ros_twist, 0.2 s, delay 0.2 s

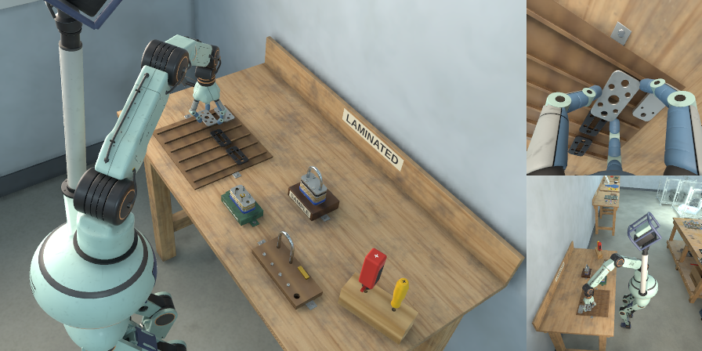R 359 492 42, 0 0 -100, 97 24 0, 68, tips 0 -29 147, 42 25 147, -41 25 147. Base. Camera -16 -995 1317, 26 65 -71, 94 -33 5

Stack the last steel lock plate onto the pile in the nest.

twist: {linear: {x: 0.006, y: -0.221, z: 0.032}, angular: {x: 0.00, y: 0.00, z: 0.00}}
gripper: {position: 0.053}
thumb: {thumb_x: 0.000, thumb_y: 0.000, thumb_z: 0.000}
index: {index_x: 0.000, index_y: 0.000, index_z: 0.000}
middle: {middle_x: 0.000, middle_y: 0.000, middle_z: 0.000}
cmd_vel: {linear: {x: 0.000, y: 0.000}, angular: {z: 0.00}}
